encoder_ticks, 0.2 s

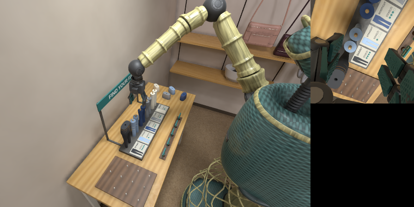R joints 140 18 33 104 -43 -55 130, 727 -91 316, 1 0 -100, -100 -9 -1, 68. Torso joints 718. Camera 413 579 963, 21 -71 -67, -95 -32 4
3635,2253,2427,3226,1563,1425,3529,68,718

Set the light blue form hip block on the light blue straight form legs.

3653,2310,2398,3260,1531,1427,3464,68,718
